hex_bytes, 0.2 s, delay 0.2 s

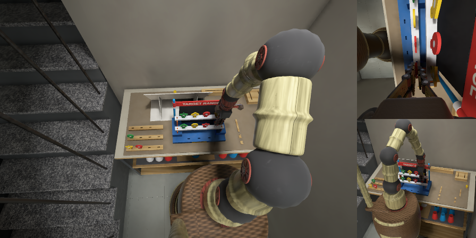R 245 858 451, 0 100 -1, -4 1 100, 5. Base. Camera 1036, 0 88 48, 100 0 0

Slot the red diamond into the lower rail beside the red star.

7FF7FA802800800800FFF800800800
